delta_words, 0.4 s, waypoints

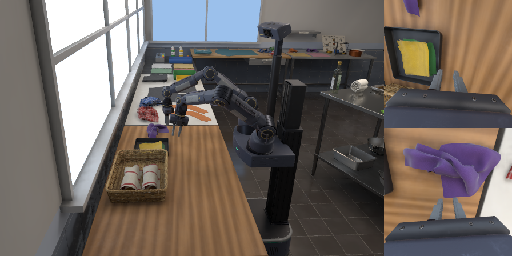R -158 836 2060, -1 100 0, -24 0 97, 25. L -82 798 1784, -19 98 -1, 98 19 8, 27. Base. Camera 905, 1 39 92, 100 -2 0

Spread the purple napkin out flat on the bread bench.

R down 3 away 3 cw 1 tipright 1 L right 1 away 1 tipright 1
